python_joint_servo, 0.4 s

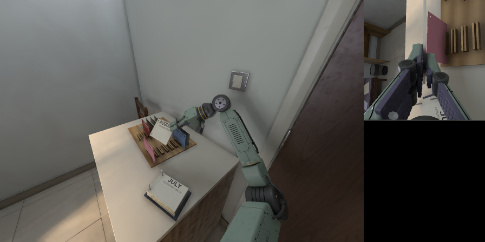R joints 41 72 -47 99 110 -88 25, 725 155 230, 0 83 -56, 55 -46 -70, 3. Torso joints 618. Base. Camera 245 18 552, 85 17 -50, 20 -98 0
arm.servo_j([0.712, 1.251, -0.815, 1.720, 1.920, -1.541, 0.439])
arm.gripper.move(0.003)
torso.move(0.618)
base.move(0.000, 0.000, 0.000)

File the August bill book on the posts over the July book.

arm.servo_j([0.887, 1.021, -0.812, 1.908, 2.128, -1.609, 0.604])
arm.gripper.move(0.000)
